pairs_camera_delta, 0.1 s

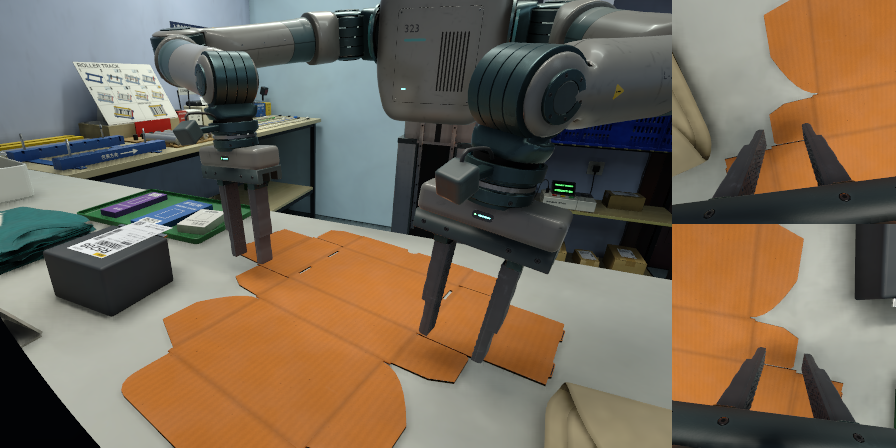R -136 43 606, 6 95 31, -80 -14 59, 50. L 132 123 421, -10 90 42, -79 -32 52, 50. Base. Camera 311, 2 -93 -37

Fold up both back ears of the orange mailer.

R: position x=+1 y=+10 z=+2 | L: position x=-1 y=+9 z=+5 | base forward=+0 left=+0 turn_left=+0.0
